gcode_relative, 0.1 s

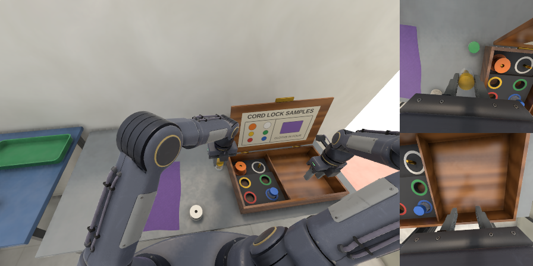R 313 -524 924, 0 1 -100, 0 -100 -1, 42. L 428 -153 929, 0 1 -100, 0 -100 -1, 33. Base. Head -8 47. Camera 51 -14 1545, 67 -9 -73, -14 -99 0

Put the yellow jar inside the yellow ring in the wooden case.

T1 G91 G1 X2.0 Y-20.3 Z2.1
T2 G91 G1 X-10.4 Y-18.9 Z1.0 A0.0 B0.0 C0.0 S27.0
